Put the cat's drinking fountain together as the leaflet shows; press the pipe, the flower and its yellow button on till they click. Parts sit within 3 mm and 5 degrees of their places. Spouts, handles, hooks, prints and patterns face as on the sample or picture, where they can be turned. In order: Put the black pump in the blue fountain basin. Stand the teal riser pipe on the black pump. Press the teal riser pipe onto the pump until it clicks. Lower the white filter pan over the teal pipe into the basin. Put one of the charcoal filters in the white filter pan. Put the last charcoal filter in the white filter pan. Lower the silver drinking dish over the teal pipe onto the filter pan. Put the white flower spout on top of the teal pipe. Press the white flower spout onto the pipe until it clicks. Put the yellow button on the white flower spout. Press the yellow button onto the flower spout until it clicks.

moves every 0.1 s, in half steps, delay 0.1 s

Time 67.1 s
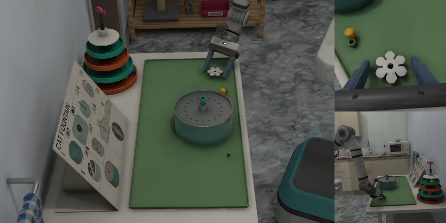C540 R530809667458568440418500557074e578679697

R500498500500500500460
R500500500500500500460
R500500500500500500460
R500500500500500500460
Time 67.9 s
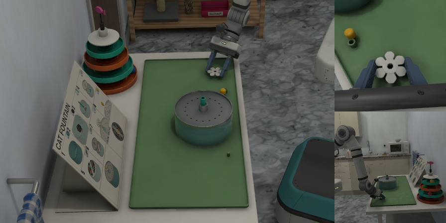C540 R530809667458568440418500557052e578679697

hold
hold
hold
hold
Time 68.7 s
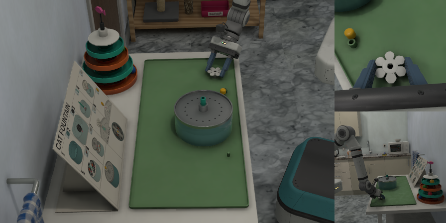C540 R530809667458568440418500557052e578679697

R499464496
R496446475500496500500
R490440450500490500500
R486442430500484500500
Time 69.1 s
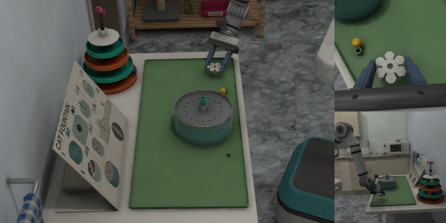C540 R529798661460568439416500554052e583671691

R484446416498480499500
R484450412498478499500
R483454409500478500500
R483456409500478500500
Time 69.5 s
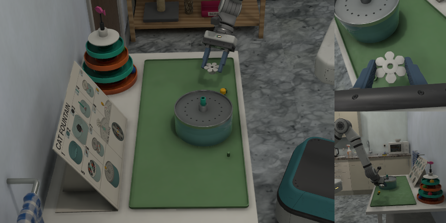C540 R525788643471568433408500540052e586665680

R483458407499478502500
R483462407499478502500
R483464407498478499500
R483464407498478499500
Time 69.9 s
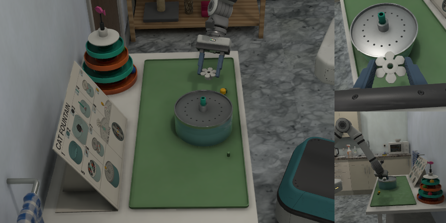C540 R522779622482568429403500524052e587664669

R481466407500478500500
R481472407500480500500
R484480410500482500500
R487492428499488502500
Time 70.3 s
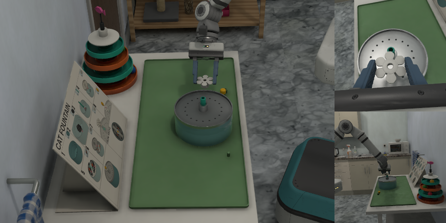C540 R518773602494569428400500509052e586667659

R490504450497494501500
R494506475
hold
R502500501500500500500
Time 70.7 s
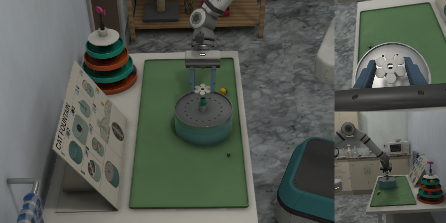C540 R517774595495568427400500506052e584670655

hold
hold
R500506500
R500512500501500498500
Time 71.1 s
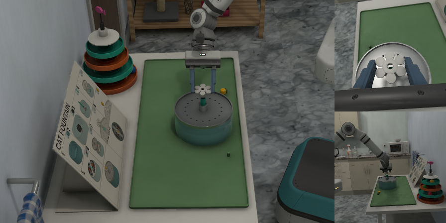C540 R517774595495568427400500506052e584670655

R500516500
R500518500
R502520501
R500524500
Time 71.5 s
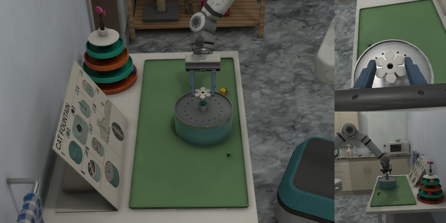C540 R517778595496568427400501506052e582672655

R500522500
R500514500
R502508501
hold
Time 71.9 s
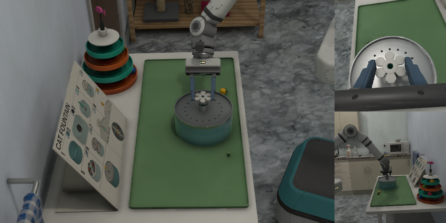C540 R517781595496568427400500506052e581674655

R500506500
hold
R500506500502500501512
hold
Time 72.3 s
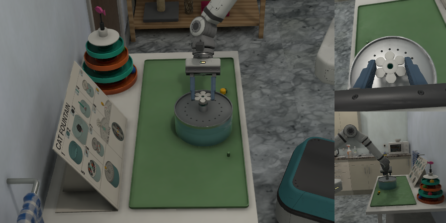C540 R517781595495568427400500506052e581674655

R500504500501500498500
hold
hold
hold
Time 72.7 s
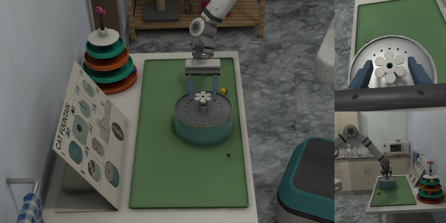C540 R517782595496568427400501506064e581674655

R500496500
R502486501
R501476503
R501470504
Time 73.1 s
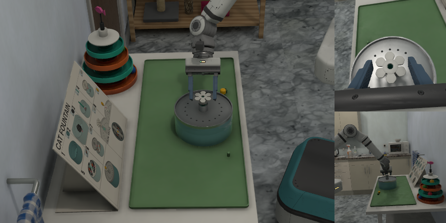C540 R517779595496568427400501506064e582672655

R499470502
R500480500
hold
hold
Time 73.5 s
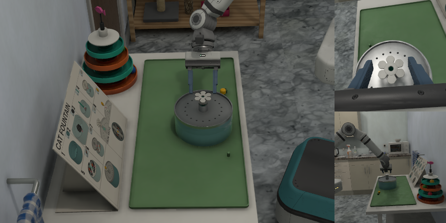C540 R517775595496568427400501506064e584670656

hold
R500502500500500500460
R500504500500500500460
R500504500500500500460
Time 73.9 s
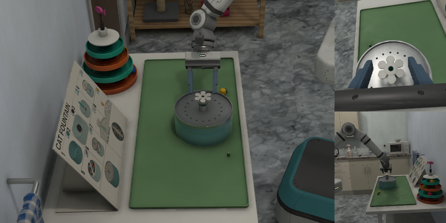C540 R517775595496568427400501506058e583670656

R502504501500500500460
R502506501500500500463
R500508500
R500512500
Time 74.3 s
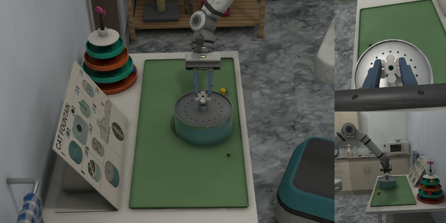C540 R517777595496568427400501506022e583671655

R500516500
R502524501
R500534500
R502546501
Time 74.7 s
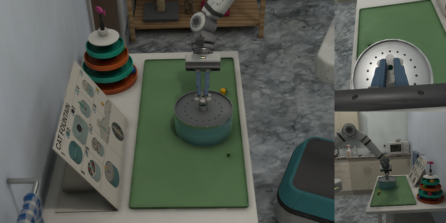C540 R517777596495567426400500506012e582672656

R503554499
R503556499
hold
hold
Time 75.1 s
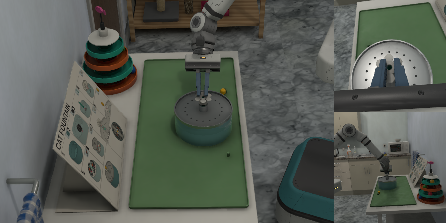C540 R516777596495565424400499506012e581673656

R505556498
R505552498510500497531
R505526498
R503500497512500496500
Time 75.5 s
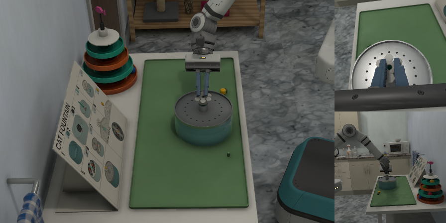C540 R517777596495565424400500506019e582673656

R503484497
R504472501
R515474524502504501500
R524486546500512500500
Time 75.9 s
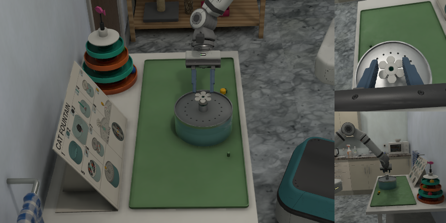C540 R518773597495568427400500508043e585668657

R533500564500522500500
R537514572500530500500
R538526574500534500500
R536532574503534499500
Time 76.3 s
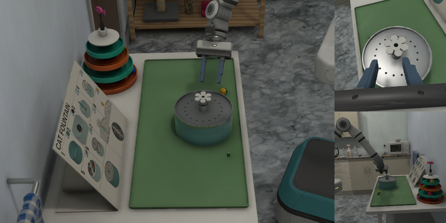C540 R526776613480568429404500528043e591661664

R534534573503534499500
R535536571500534500500
R535538571500534500500
R533542571500534500500
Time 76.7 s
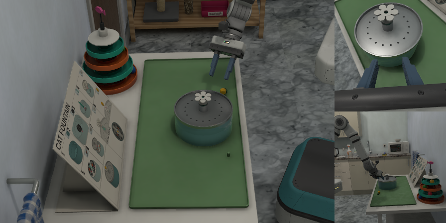C540 R533783629463568437414501552043e593659669

R531546570500534500500
R528548565502530501500
R520546547502520501500
R510542527500510500500
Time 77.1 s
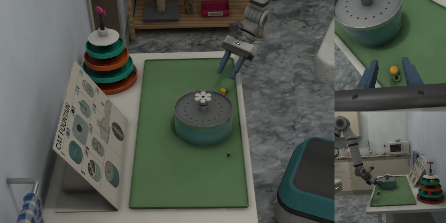C540 R539793642450568446427500568043e588663674

R502526511500504500500
hold
hold
hold
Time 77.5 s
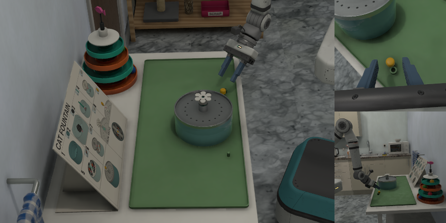C540 R539796643449568447428500570043e586665675

R492522491
R485542482
R484544480
R486536485
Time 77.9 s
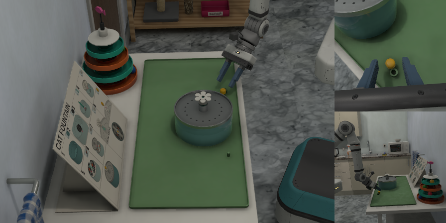C540 R537803640449568447428500570043e580671673

R492526491
R494518494
R497510497
hold
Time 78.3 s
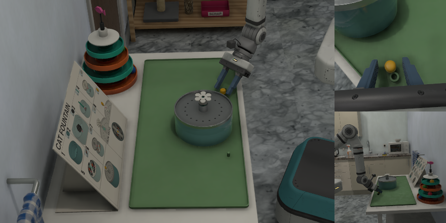C540 R535808639449568447428500570043e577676671

hold
R500498500500500500460
R500500500500500500460
R500500500500500500460
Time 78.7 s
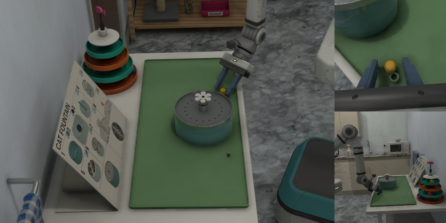C540 R535808639449568447428500570043e577676671

hold
hold
R500500500500500500462
hold
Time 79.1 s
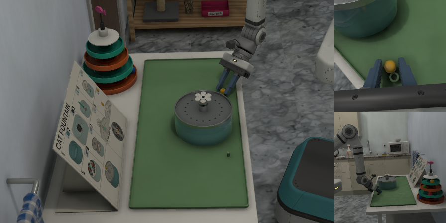C540 R535808639449568447428500570021e577676671

hold
hold
hold
R500480500
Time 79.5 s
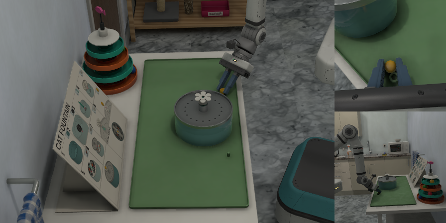C540 R535808639449568447428500570020e577676671

R501458498
R496436486
R488422473
R478420452
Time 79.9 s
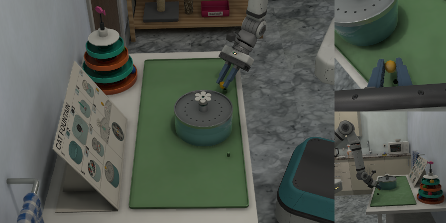C540 R534795636449568447428500570020e586665669

R471424437
R466432427500498500500
R465440422
R462446419
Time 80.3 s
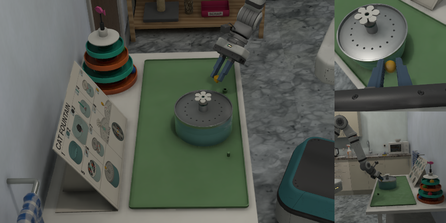C540 R527780621450568447428500569020e597657661

R461450417
R462458415500498500500
R463466417
R468488432
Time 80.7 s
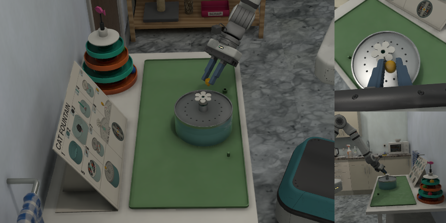C540 R519771602450569447427500569020e600656653

R478506452
R489508477
hold
hold
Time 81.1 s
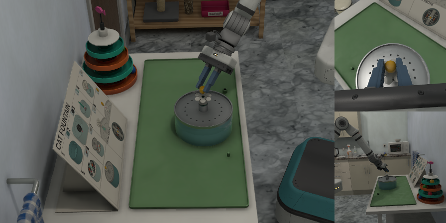C540 R516772596450568447427500569020e598658650

R500500500
hold
R500506500
R502512501
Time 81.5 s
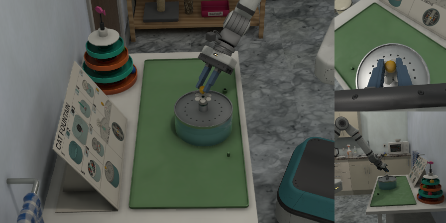C540 R516772596450568447427500568020e598659649

R500518500
R500518500
R500518500
R502518501
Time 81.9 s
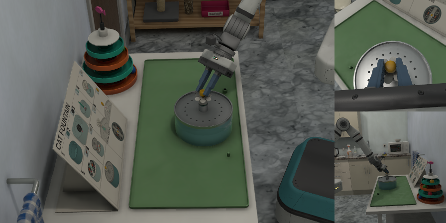C540 R516776596450568447427500568020e595661649

hold
R500502500
hold
hold
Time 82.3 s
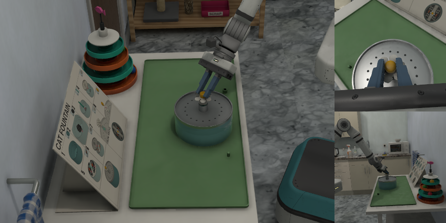C540 R516777596450568447427500568020e595661648

R500502500500500500512
hold
hold
R500500500
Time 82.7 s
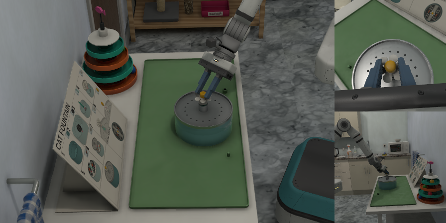C540 R516777596450568446427500568032e595661648

hold
hold
R500496500
R500488500
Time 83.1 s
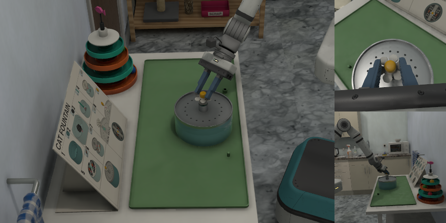C540 R516777596450568447427500568032e595661648

R500478500
R500474500
R500474500
R500484500
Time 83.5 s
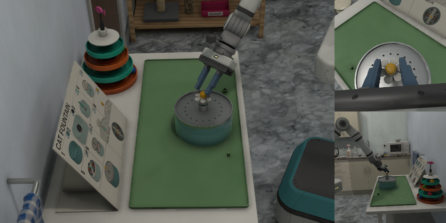C540 R516772596450568447427500569032e598659649

hold
R500500500
hold
R500500500500500500468
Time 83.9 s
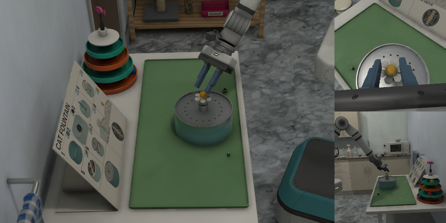C540 R516771596450568447427500568032e598658650

R500502500
R500506500
R500508500
R502508501
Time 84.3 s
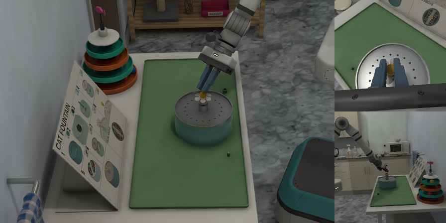C540 R516773596450568447427500569003e597659649

R502512501
R500516500
R500524500
R500534500
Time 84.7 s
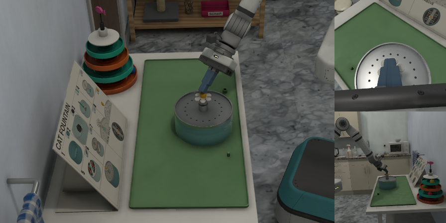C540 R516773596449567446427500568000e596660649

R502546501
R503554503
R505554504
hold
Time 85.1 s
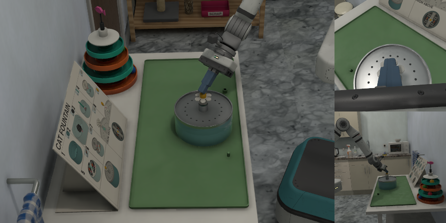C540 R516774596447564444427499568000e595661649

R504554501508500490500
hold
R503550503
R503526503
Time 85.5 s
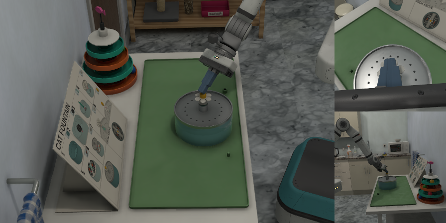C540 R516774596447564444427500568000e595661649

R504498501
R503482499
R501470498
R502478501
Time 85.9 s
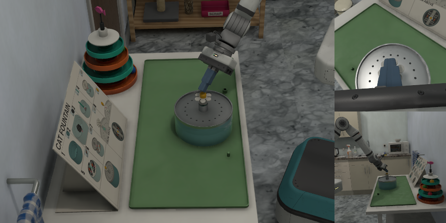C540 R516770596450568446427500568000e599658650

hold
hold
hold
R509470510500500500540
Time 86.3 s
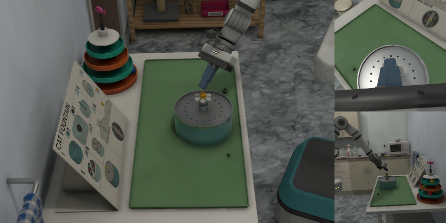C540 R516770596450568446427500568000e599657650

R519442519500500500540
R534430535500500500540
R543438547500500500540
R543448547500500500540
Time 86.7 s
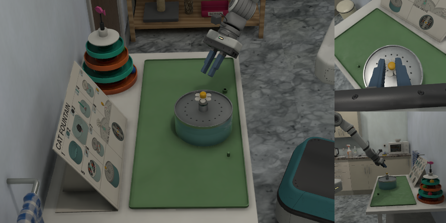C540 R523756603450568446427500568026e611648657

R541460542500500500540
R525478526501500498535
hold
hold
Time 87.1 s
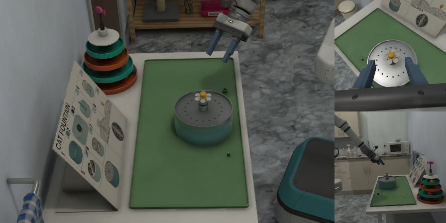C540 R528751609450568446427501568062e618644661

hold
hold
hold
R500500500
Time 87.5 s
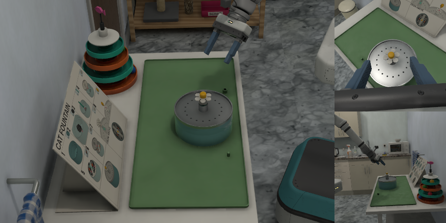C540 R528751609450568446427501568070e618644661

hold
hold
hold
hold
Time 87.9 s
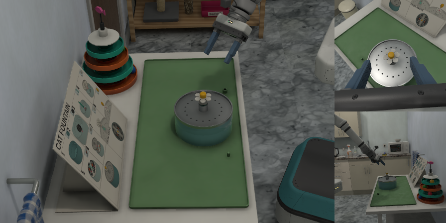C540 R528751609450568446427501568070e618644661

hold
hold
hold
hold
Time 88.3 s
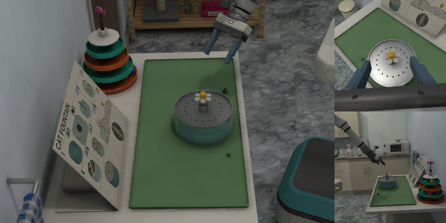C540 R528751609450568446427501568070e618644661

hold
hold
hold
hold
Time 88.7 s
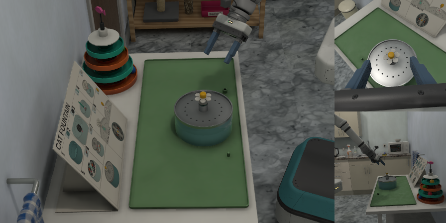C540 R528751609450568446427501568070e618644661

done
